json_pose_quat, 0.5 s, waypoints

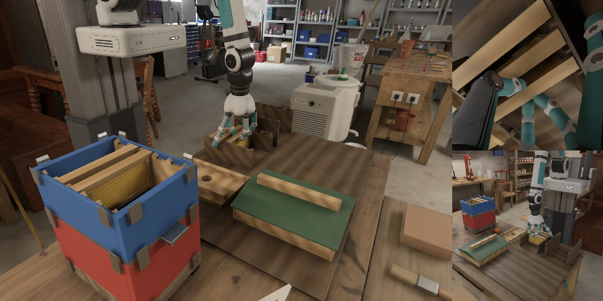R 477 43 84, -1 9 -100, 99 -10 -2, 18, tips 0 -18 145, 100 -33 139, 9 14 146, -9 14 146, -100 -32 140. Base. Camera 814 -729 467, -40 79 -47, 89 45 1
{"arm": {"position": [0.477, 0.043, 0.084], "rotation": [0.038, -0.742, -0.669, -0.026], "gripper": 0.018, "thumb": [0.000, -0.018, 0.145], "index": [0.100, -0.033, 0.139], "middle": [0.009, 0.014, 0.146], "ring": [-0.009, 0.014, 0.146], "little": [-0.100, -0.032, 0.140]}, "base": [0.000, 0.000, 0.000]}

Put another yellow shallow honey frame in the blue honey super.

{"arm": {"position": [0.476, 0.043, 0.121], "gripper": 0.003, "thumb": [0.000, -0.010, 0.141], "index": [0.091, -0.030, 0.145], "middle": [0.005, 0.006, 0.142], "ring": [-0.007, 0.007, 0.142], "little": [-0.101, -0.032, 0.140]}}
